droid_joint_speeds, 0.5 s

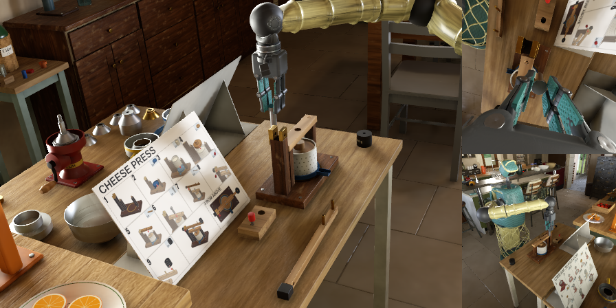R joints 108 32 87 93 106 95 -35, 766 -56 1027, 0 2 -100, 99 13 0, 25. Torso joints 515. Camera -75 1129 1681, 57 -67 -48, -79 -60 -11

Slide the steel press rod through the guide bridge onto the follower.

[0.01, 0.26, -0.04, 0.24, -0.01, -0.01, -0.04, 0.86, 0.000]
